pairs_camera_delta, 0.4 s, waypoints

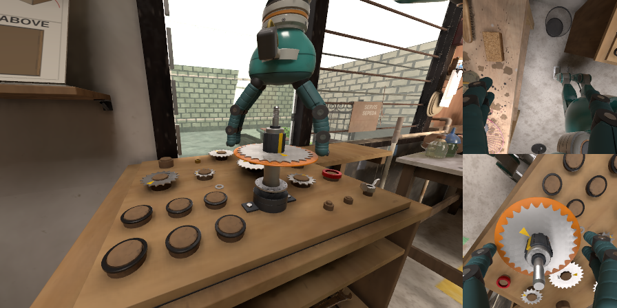R 68 -21 260, -2 96 28, -91 -13 39, 123, tips 0 -71 145, 12 69 147, -12 69 147. L -419 -146 -146, 0 96 27, 87 -14 48, 126, tips 0 75 145, 12 -74 147, -12 -74 147. Base. Head -30 16. Camera 181, 0 -96 -27

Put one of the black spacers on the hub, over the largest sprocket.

R: position x=+0 y=-9 z=-3 grip=-1 thumb thumb_x=+0 thumb_y=+1 thumb_z=+0 index index_x=+0 index_y=+0 index_z=+0 middle middle_x=+0 middle_y=+0 middle_z=+0 | L: position x=+0 y=+0 z=+0 | base forward=+0 left=+0 turn_left=+0.0
